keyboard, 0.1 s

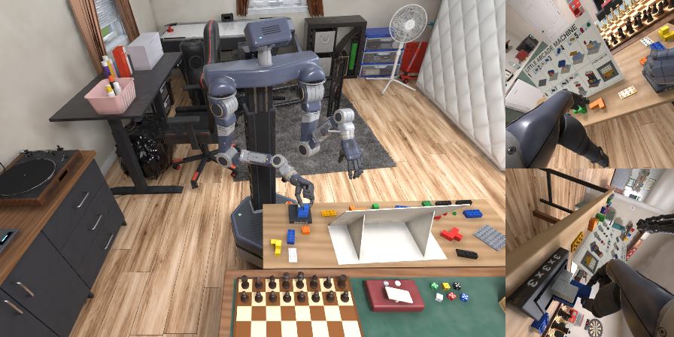R 181 936 866, -6 36 -93, 100 2 -6, 7, tips 15 32 124, 15 64 125, 6 45 63, -10 43 56, -22 42 51. L 379 859 1008, 0 100 0, -23 0 97, 96, tips 15 12 123, 21 -106 124, 4 -106 125, -13 -107 122, -28 -104 102. Base. Camera 1021, -3 64 77, 100 5 0

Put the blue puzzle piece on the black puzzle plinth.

R> f1 x7
